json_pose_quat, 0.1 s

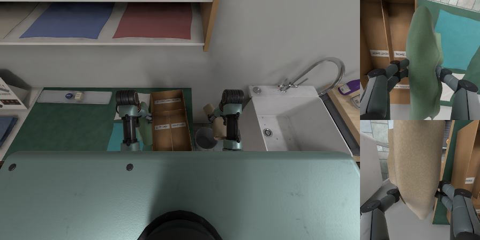R 408 -221 193, 0 0 -100, -12 99 0, 55, tips 0 -42 145, 12 30 147, -12 30 147. L 391 212 213, 0 0 -100, -13 99 0, 52, tips 0 40 145, 12 -29 147, -12 -30 147. Base. Head 0 66. Camera 113 1 854, 41 0 -91, 0 -100 0
{"right": {"position": [0.408, -0.221, 0.193], "rotation": [0.000, 0.059, -0.998, -0.002], "gripper": 0.055, "thumb": [0.000, -0.042, 0.145], "index": [0.012, 0.030, 0.147], "middle": [-0.012, 0.030, 0.147]}, "left": {"position": [0.391, 0.212, 0.213], "rotation": [0.001, -0.063, 0.998, 0.000], "gripper": 0.052, "thumb": [0.000, 0.040, 0.145], "index": [0.012, -0.029, 0.147], "middle": [-0.012, -0.030, 0.147]}, "base": [0.000, 0.000, 0.000], "head": [0.000, 1.149]}

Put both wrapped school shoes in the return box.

{"right": {"rotation": [0.000, 0.059, -0.998, -0.003], "gripper": 0.041, "thumb": [0.000, -0.021, 0.141], "index": [0.012, 0.012, 0.142], "middle": [-0.012, 0.014, 0.143]}, "left": {"position": [0.391, 0.211, 0.214], "rotation": [0.002, -0.063, 0.998, 0.001], "gripper": 0.038, "thumb": [0.000, 0.019, 0.141], "index": [0.012, -0.013, 0.143], "middle": [-0.012, -0.014, 0.143]}, "base": [0.001, -0.009, 0.000]}
